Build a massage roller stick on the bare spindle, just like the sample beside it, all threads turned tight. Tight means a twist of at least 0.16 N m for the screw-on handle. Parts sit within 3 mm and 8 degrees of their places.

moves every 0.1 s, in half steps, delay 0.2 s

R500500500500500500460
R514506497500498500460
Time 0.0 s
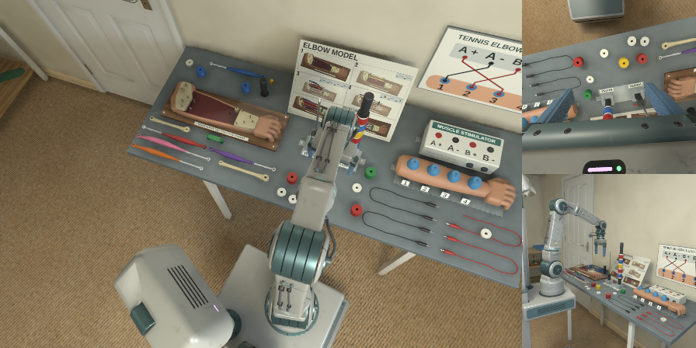C567 R526752364500600500412500547110e499668284

R535516490499496502460
R559524483495490504482
R575530480491480503500
R581532478488472504500
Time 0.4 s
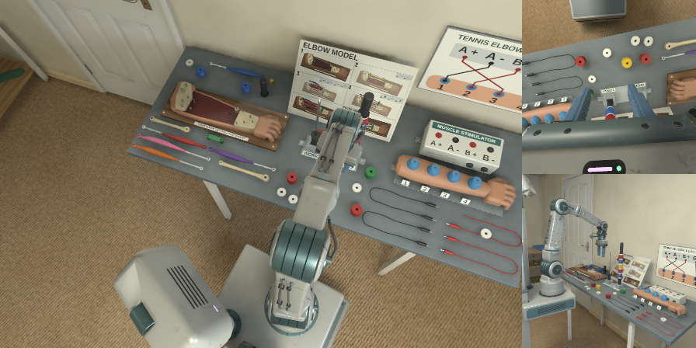C567 R531755362499600499411500545052e499668284

R576532478485468505500
R571528479482466505500
R567526481483466504500
R566526483484466502500
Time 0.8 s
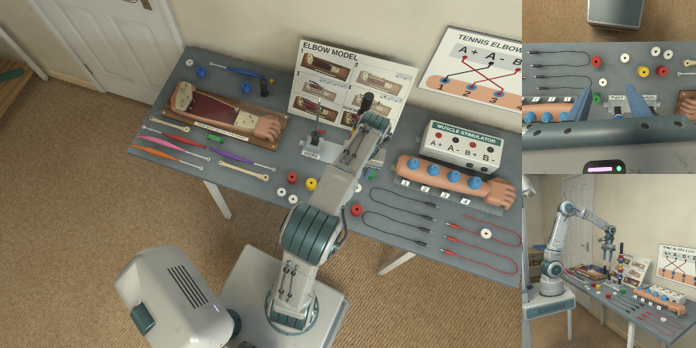C567 R547761358497599489404500526052e504670293

R566526483483466501500
R567526481481466500500
R571528482484466499500
R576530478485466497500
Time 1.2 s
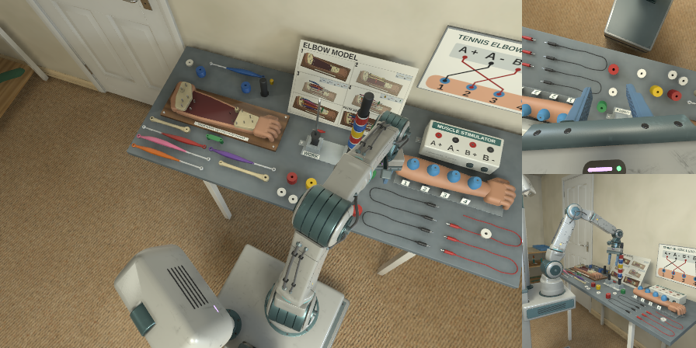C567 R561767354499597476400500501052e511675302

R582532477483466496500
R588534478483466496500
R592536476484466495500
R598538473484466492500
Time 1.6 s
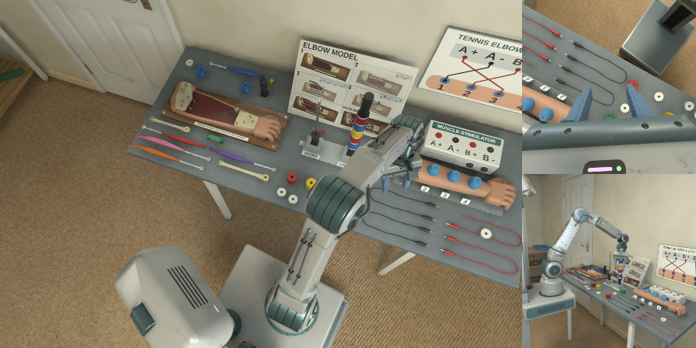C567 R577773350508594466403499477052e518680310

R601540473484466492500
R603542474485466490500
R604542472485466490500
R603540474486466489500
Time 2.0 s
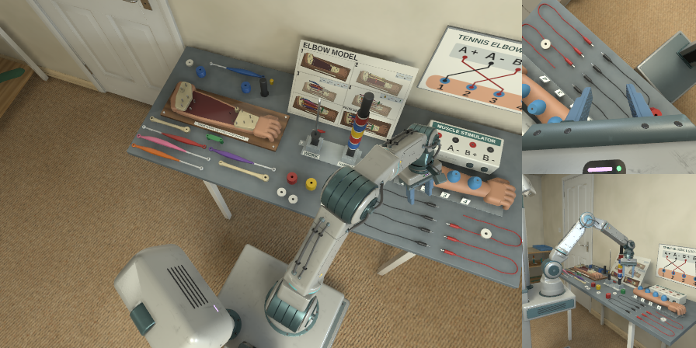C567 R598782344521589458411499453052e527686316

R602538475489466488500
R598536478489464488500
R595536478490464489500
R591536481493464488500
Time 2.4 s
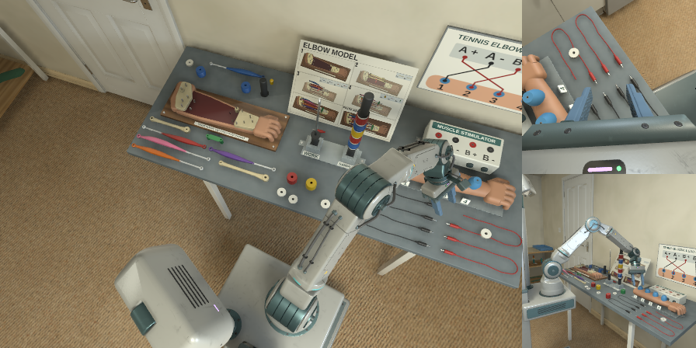C567 R620790339538582457426499433052e535694320

R589532481493464488500
R587532483495462490500
R588532486496462488500
R586534484498466489500
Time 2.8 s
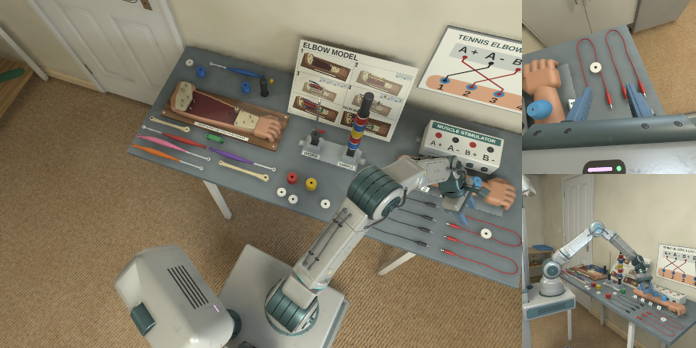C567 R638797335554576464446499416052e543700322

R581534486498468492500
R573532487500474493500
R560528489500482496500
R543522492500490496500
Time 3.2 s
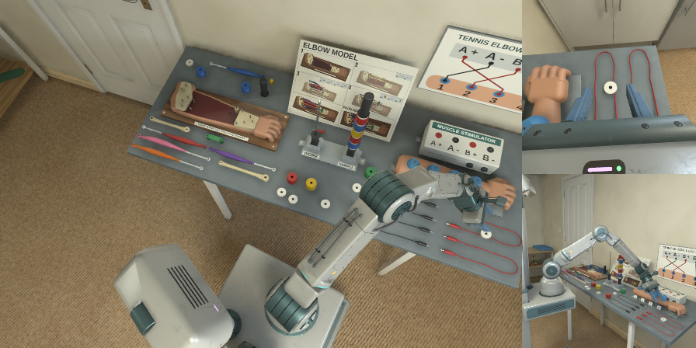C567 R656805331565572477468499405052e551707322

R528516494501494498500
R514508497
hold
hold
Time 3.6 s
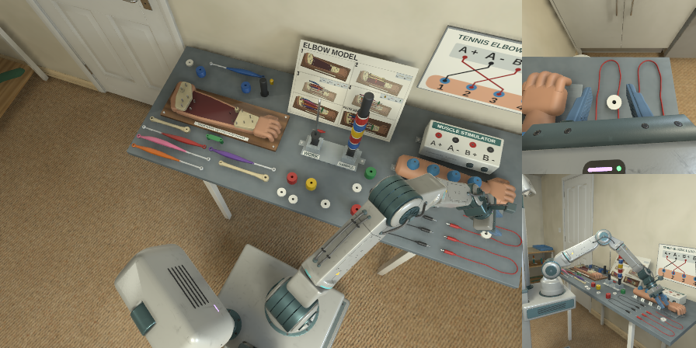C567 R664809330568571482474500403052e557713321

hold
R500500500
R500506500
R500526496
R503548492
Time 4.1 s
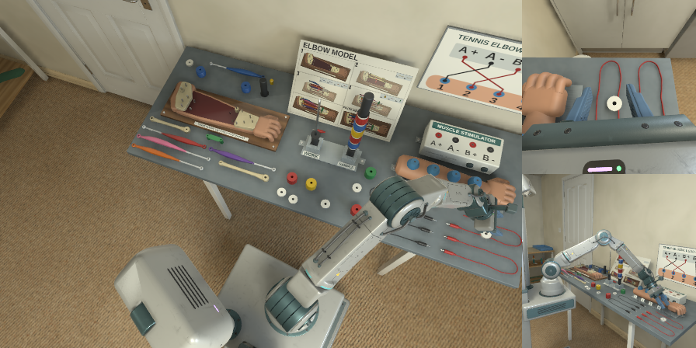C567 R665809329568571482474500403052e557713321

R503564492
R502566494
R499562497
R499552497
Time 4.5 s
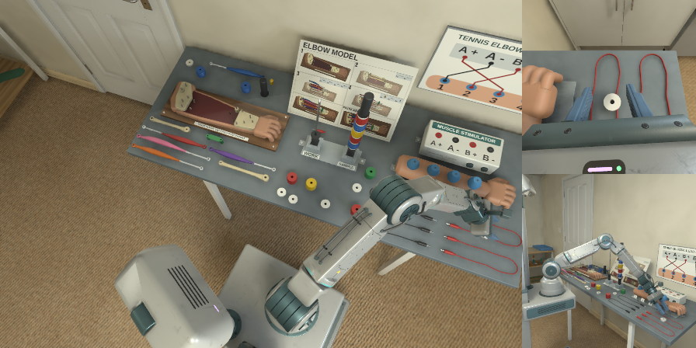C567 R665820328568571482474500403052e559719324

R500534500
R500520500
R500508500
hold
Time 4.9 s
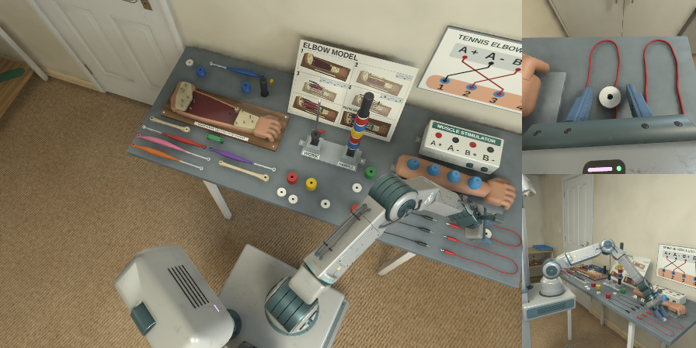C567 R665829328568571482474500403052e560728328

hold
R500498500498500499460
R500500500498500499460
R500500500500500500460
R500500500502500501490
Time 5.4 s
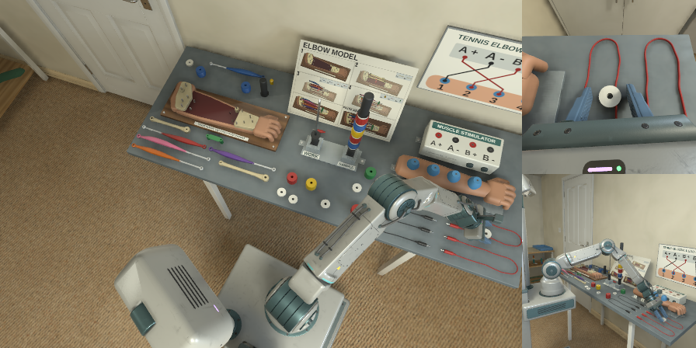C567 R665830328568571482474500403043e560729329

R500500500500500500490
R499496502500500500490
R496490502
R488478504
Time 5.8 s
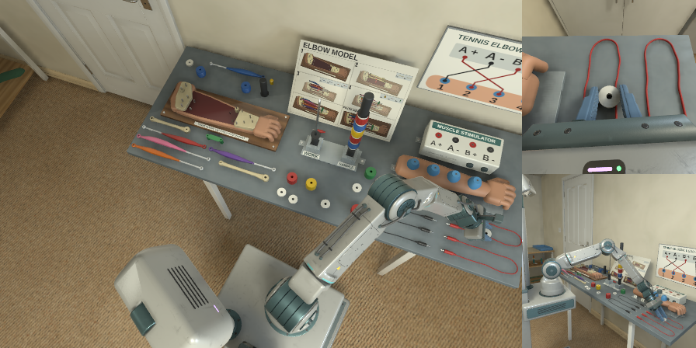C567 R665830328568571482474500403032e560729329

R475466513
R452454526501498503500
R430444538
R417442544500496504500e432432513
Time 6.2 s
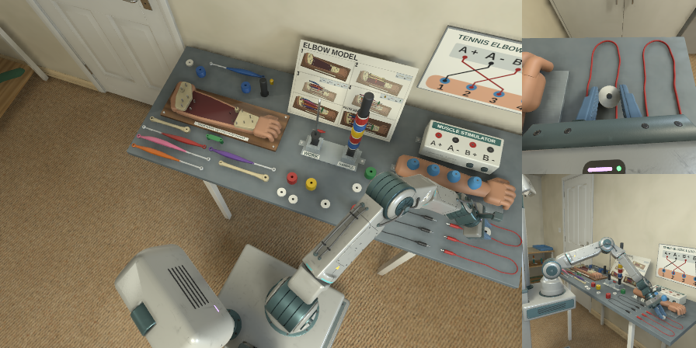C567 R662826329568571482474500403032e557725329

R409448548501496506500
R409452548501496506500
R407452547
R407454547500496504500
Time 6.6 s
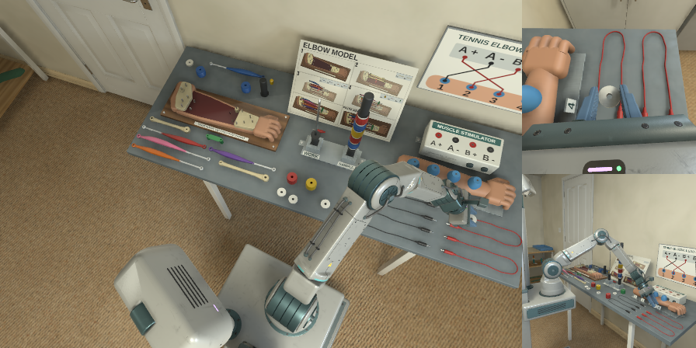C567 R646814338567573485477500403032e544711332

R407456547500496504500
R407456547501494503500
R405456548501494503500
R405456548501494503500
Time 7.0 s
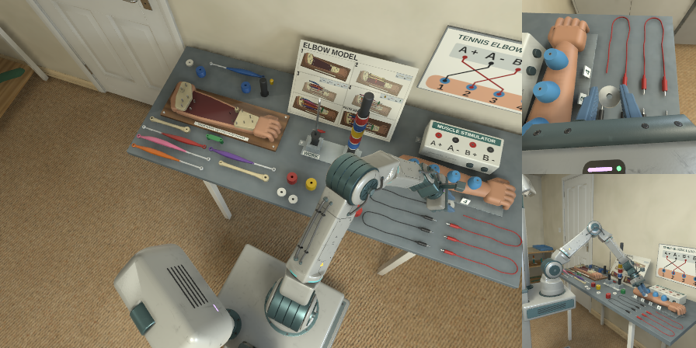C567 R627804348565574487480500402032e530699330

R407458544501494503500
R405458543500492500500
R403456542499492497500
R403456542499492497500
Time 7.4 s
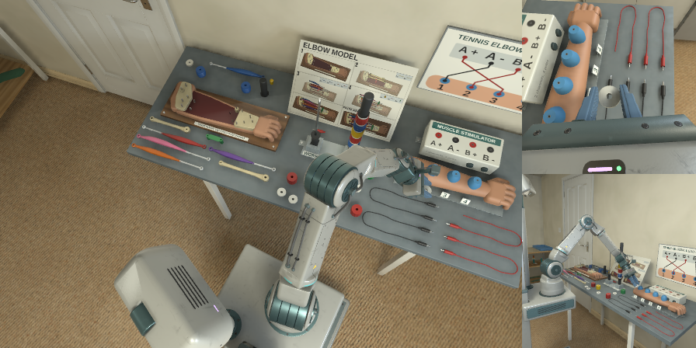C567 R607795358565576490485500401032e517690326

R405458541499490497500
R403460540499488497500
R403458540499488497500
R402460541499488497500
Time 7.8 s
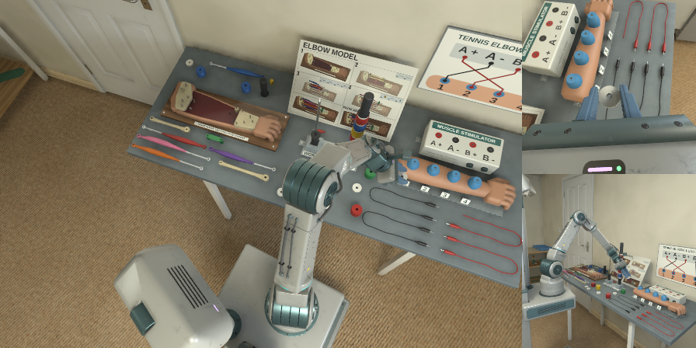C567 R586786367567574495492500400032e505683320

R402462544499490497500
R403464547499490497500
R405464548500490500500
R405464551499490502500
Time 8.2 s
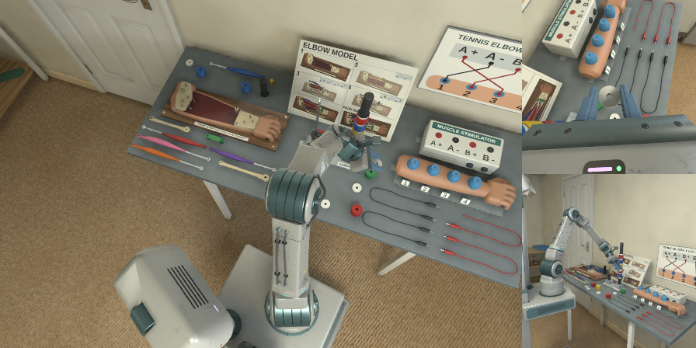C567 R565777375569573500500500400032e496678314

R408464554499490502500
R410464558500492500500e470506506
R412464562500492500500e468510513
R414462566500494500500
